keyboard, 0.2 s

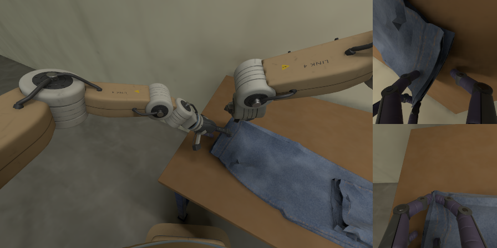R 198 420 418, 22 76 62, 87 13 -47, 0, tips 0 -10 145, 0 6 143. L 129 478 359, 66 73 21, -73 55 40, 59, tips 0 38 146, 0 -37 147. Base. Head 3 49. Camera 1319, 0 75 66, 100 0 0

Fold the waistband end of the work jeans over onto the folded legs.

L> d10 f1 w6 k1 l1 z11 thumb 0 4 0 index 0 -3 0
